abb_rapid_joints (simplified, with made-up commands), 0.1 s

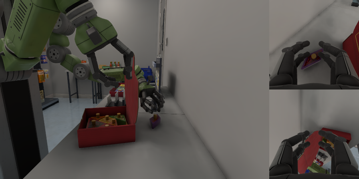R joints 16 -12 78 67 93 -151 -142, 540 -210 1029, 37 38 -85, -80 -33 -50, 24, tips 18 -20 146, 18 20 147, -18 20 147, -18 -20 146. L joints 5 -11 55 52 71 -78 47, 628 75 845, 52 -64 -56, -78 -63 0, 24, tips 18 20 146, 18 -20 147, -18 -20 147, -18 20 146. Torso joints 670. Base. Camera 654 -579 1083, -19 96 -23, 98 20 1
T_ROB_R: MoveAbsJ [16.3,-11.5,78.1,67.5,93.2,-151.0,-141.6], v10, fine, tool0;
T_ROB_R: g_MoveTo 23.8;
T_ROB_R: Set_thumb [18.4,-19.8,146.3];
T_ROB_R: Set_index [18.4,20.0,146.7];
T_ROB_R: Set_middle [-18.4,20.5,146.5];
T_ROB_R: Set_ring [-18.4,-20.3,146.5];
T_ROB_L: MoveAbsJ [5.4,-11.0,54.8,51.7,71.1,-78.3,46.9], v10, fine, tool0;
T_ROB_L: g_MoveTo 24.0;
T_ROB_L: Set_thumb [18.4,20.0,146.4];
T_ROB_L: Set_index [18.4,-20.0,146.7];
T_ROB_L: Set_middle [-18.4,-20.4,146.5];
T_ROB_L: Set_ring [-18.4,20.4,146.5];
Set_torso [669.7];
Set_base [0.0,0.0,0.0];

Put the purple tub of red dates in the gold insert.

T_ROB_R: Set_index [18.4,19.9,145.9];
T_ROB_R: Set_middle [-18.4,20.6,147.1];
T_ROB_R: Set_ring [-18.4,-20.4,146.4];
T_ROB_L: MoveAbsJ [5.4,-10.0,52.5,50.5,71.2,-76.3,44.1], v100, fine, tool0;
T_ROB_L: g_MoveTo 24.2;
T_ROB_L: Set_thumb [18.4,19.6,146.2];
T_ROB_L: Set_index [18.4,-20.2,146.8];
T_ROB_L: Set_middle [-18.4,-19.8,146.4];
T_ROB_L: Set_ring [-18.4,19.9,146.4];
